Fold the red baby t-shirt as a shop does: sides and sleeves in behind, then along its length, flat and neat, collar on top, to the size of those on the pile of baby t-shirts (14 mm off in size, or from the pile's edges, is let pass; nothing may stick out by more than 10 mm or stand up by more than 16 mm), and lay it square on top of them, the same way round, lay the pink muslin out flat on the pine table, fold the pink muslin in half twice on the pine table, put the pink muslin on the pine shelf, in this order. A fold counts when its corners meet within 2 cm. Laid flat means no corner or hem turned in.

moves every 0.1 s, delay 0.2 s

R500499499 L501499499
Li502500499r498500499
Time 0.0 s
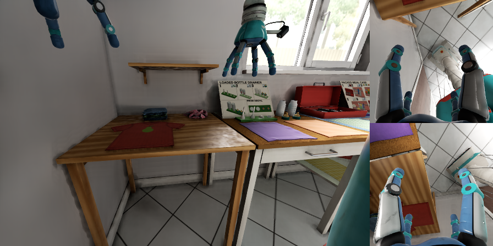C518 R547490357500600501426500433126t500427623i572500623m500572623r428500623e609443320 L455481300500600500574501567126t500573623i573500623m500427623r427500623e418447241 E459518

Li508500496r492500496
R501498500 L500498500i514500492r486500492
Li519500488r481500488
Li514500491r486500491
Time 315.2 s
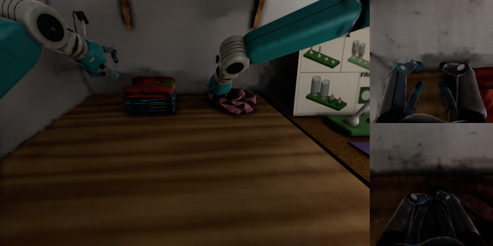C537 R530552376499577564572545447005t500491623i509500624m500510624r491500624e590481313 L433524366501554584571440537047t500530623i530500623m500470623r470500623e414525258 E489537

Rt500507499i492500501m500492501r502500499
Rt500508499i491500499m500490501
Rt500507497m500490498r506500497
Rt500509495i485500494m500487494r517500496
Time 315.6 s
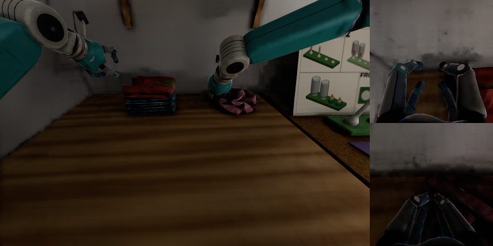C537 R530552376499577564572545447002t500493626i507500628m500508627r492500626e590481313 L433524366501554584571440537047t500530623i530500623m500470623r470500623e414525258 E489537

Rt500514491i476500488m500479488r525500491
Rt500519488i469500482m500472482r532500484
Ri470500482r530500482
Rr530500482
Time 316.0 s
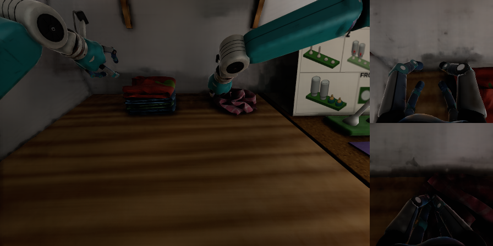C537 R530552376499577564572545447000t500494625i505500628m500507627r494500628e590481313 L433524366501554584571440537047t500530623i530500623m500470623r470500623e414525258 E489537

hold
hold
hold
hold
hold
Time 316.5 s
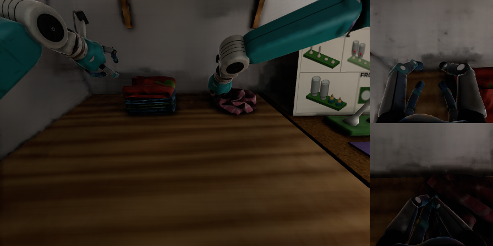C537 R530552376500576565572545447000t500494625i504500627m500507627r495500627e590481313 L433524366501554584571440537047t500530623i530500623m500470623r470500623e414525258 E489537

hold
R500502499
hold
hold
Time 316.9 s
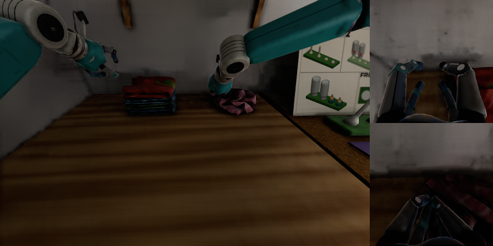C537 R530552376499576565572545447000t500494625i504500627m500507627r495500627e590481313 L433524366501554584571440537047t500530623i530500623m500470623r470500623e414525258 E489537

hold
R500499500500500500500 L500499500
hold
hold
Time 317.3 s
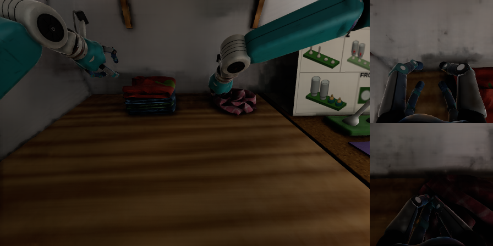C537 R530552376498576565572546448000t500494625i504500627m500507627r495500627e590481313 L433524366501554584571440537047t500530623i530500623m500470623r470500623e414525258 E489537

Rr528500483
hold
hold
hold
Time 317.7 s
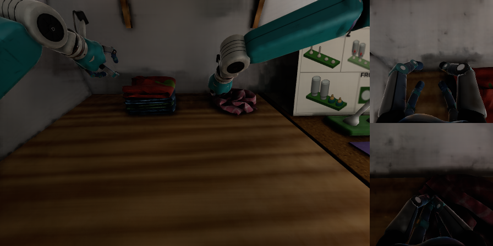C537 R530552376499576564572546447000t500494625i505500627m500507627r496500627e590481313 L433524366501554584571440537047t500530623i530500623m500470623r470500623e414525258 E489537

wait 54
R500496498
R499493496
R498490494
R498489492
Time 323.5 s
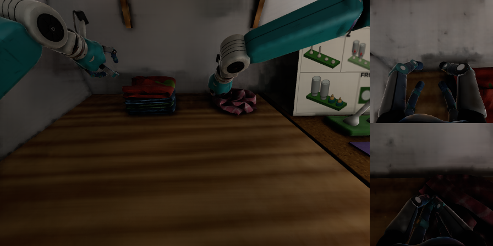C537 R530552376499577564572545447000t500494625i505500627m500507627r496500627e590480313 L433524366501554584571440537047t500530623i530500623m500470623r470500623e414525258 E489537

R498488492
R497488492
R497489492
R497489493t500503498i497500497m500496496r502500497
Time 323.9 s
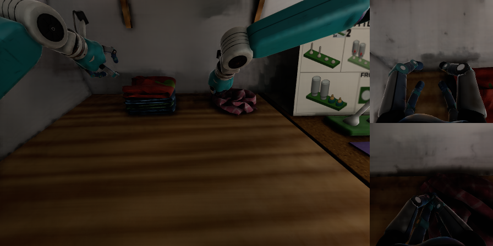C537 R529548373499576564572546447000t500494625i505500627m500507627r496500627e591478313 L433524366501554584571440537047t500530623i530500623m500470623r470500623e414525258 E489537

R498491494i498500496r501500496
R499494496
R500497497t500509495i490500492m500488492r511500492
Rt500512494i484500490m500483490r516500490
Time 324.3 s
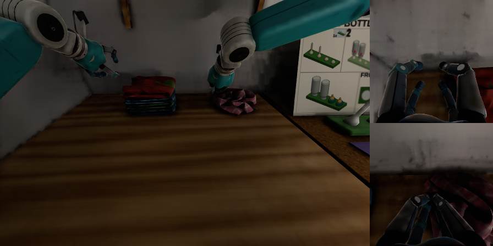C537 R528544370499576564572546447002t500493625i506500627m500508627r494500627e592476313 L433524366501554584571440537047t500530623i530500623m500470623r470500623e414525258 E489537

R500498499t500513493i483500489m500482489r517500489
Rt500513493i482500489m500482489r518500489
Rt500512493i483500490m500483490r517500490
hold
hold
Ri483500489r517500489
Rt500512493i482500489m500482489r518500489
hold
hold
Rt500513493
hold
hold
Rt500512493i483500490m500483490r517500490
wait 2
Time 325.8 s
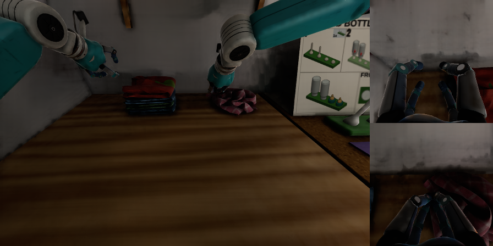C537 R528543370499577564572546447000t500494624i506500625m500506625r494500625e592476313 L433524366501554584571440537047t500530623i530500623m500470623r470500623e414525258 E489537

Ri483500489
Ri482500489m500482489r518500489
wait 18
R496496499t500508494i487500491m500487491r514500491
R492493499t500491500i505500498m500505498r495500498
R493494499t500475500i525500499m500526499r475500499
Rt500468500i529500499m500527499r471500499
Rt500477499i528500500m500527500r472500500
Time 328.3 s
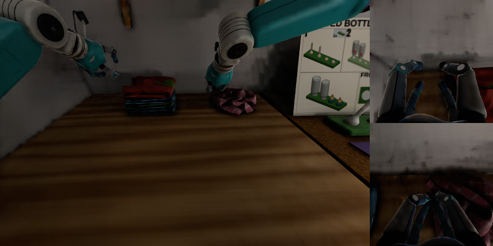C537 R526542370499577564572546447005t500490624i508500624m500509623r492500624e591475313 L433524366501554584571440537047t500530623i530500623m500470623r470500623e414525258 E489537

Rt500487498
Rt500495499
hold
R502494497501500500500t500494501i507500500m500507500r493500500
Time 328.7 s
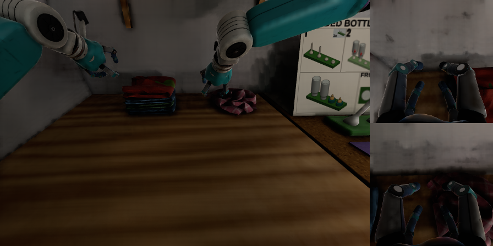C537 R525542370499577564572546447062t500462623i538500624m500537623r462500624e590475313 L433524366501554584571440537047t500530623i530500623m500470623r470500623e414525258 E489537

R505486493503500500500t500493501i507500500m500508500r493500500
R510480487504500500500t500495500
R516479481505500500500
R520482476506500500500
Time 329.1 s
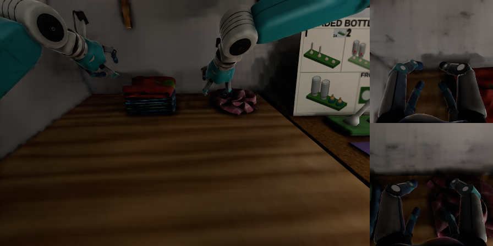C537 R527538368499575566572547449076t500455624i544500624m500544623r456500624e592474313 L433524366501554584571440537047t500530623i530500623m500470623r470500623e414525258 E489537

R523486474505500500500
R524491473504500500500
R524494474503501500500
R521496477503501500500
